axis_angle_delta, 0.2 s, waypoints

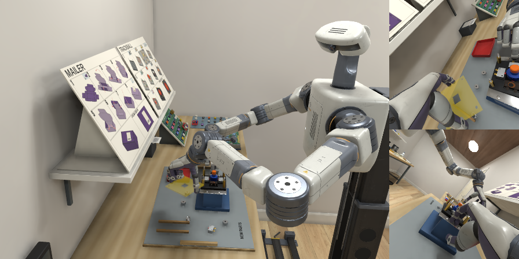R 468 -66 935, -1 59 -81, -4 81 59, 28, tips 15 25 124, 24 68 125, 6 68 125, -10 40 66, -22 39 59. L 570 137 993, -1 0 -100, -82 58 1, 92, tips 15 6 124, 24 -100 125, 6 -101 125, -10 -42 56, -22 -41 51. Base. Camera 471 1118 1579, 6 -93 -36, -100 -8 2

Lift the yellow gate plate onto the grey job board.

right position: 0.0 -0.2 -1.2; rotation: -0.85 0.53 0.08 1.4; gripper: 1.3; thumb: 0.0 -0.1 0.0; index: 0.0 0.0 0.1; middle: -0.1 -1.4 -0.3; ring: 0.0 0.0 0.0; little: 0.0 0.0 0.0
left position: 3.2 3.5 -3.6; rotation: -0.01 -0.04 -1.00 11.5; gripper: 7.7; thumb: 0.0 -1.4 0.2; index: -0.1 0.8 0.2; middle: 0.0 0.5 0.0; ring: 0.0 0.0 0.0; little: 0.0 0.0 0.0
base: 0.0 -0.1 0.0
